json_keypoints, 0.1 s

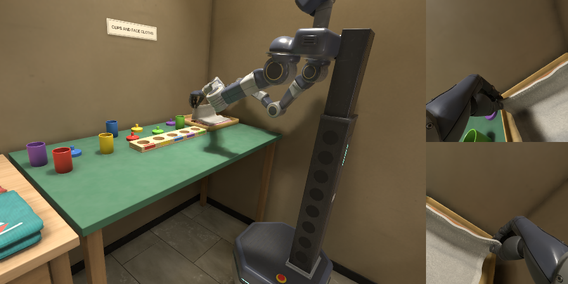R 724 -240 131, 34 4 -94, 94 0 35, 0, tips 17 39 125, 22 55 127, 3 49 126, -12 46 122, -28 49 110. L 720 -16 131, 35 -4 -94, -94 0 -35, 0, tips 15 -42 126, 22 -56 127, 4 -51 127, -12 -47 122, -28 -49 109. Base. Camera -309 1093 417, 58 -74 -33, -77 -63 7
{"right": {"points": [682.4, -245.0, 243.3, 714.4, -239.9, 127.3, 733.1, -239.8, 134.2], "thumb": [16.8, 39.2, 125.3], "index": [21.8, 54.9, 126.7], "middle": [3.4, 49.2, 126.4], "ring": [-12.2, 46.4, 121.6], "little": [-28.0, 49.2, 109.5]}, "left": {"points": [678.4, -11.1, 243.3, 710.5, -16.1, 127.4, 729.3, -16.1, 134.3], "thumb": [15.0, -41.7, 125.5], "index": [21.8, -55.6, 126.9], "middle": [3.6, -50.6, 127.1], "ring": [-12.0, -47.0, 121.8], "little": [-28.0, -48.8, 108.8]}, "base": [0.0, 0.0, 0.000]}

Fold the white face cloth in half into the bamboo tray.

{"right": {"points": [682.5, -244.8, 243.4, 714.3, -239.7, 127.4, 733.1, -239.6, 134.3], "thumb": [15.9, 55.2, 120.1], "index": [20.5, 44.2, 123.5], "middle": [4.3, 43.4, 123.4], "little": [-27.9, 49.2, 109.5]}, "left": {"points": [678.3, -11.0, 243.3, 710.6, -16.0, 127.4, 729.3, -16.0, 134.4], "thumb": [15.9, -57.3, 120.3], "index": [19.8, -43.5, 122.8], "middle": [4.7, -42.6, 123.0], "little": [-27.9, -48.7, 108.8]}}
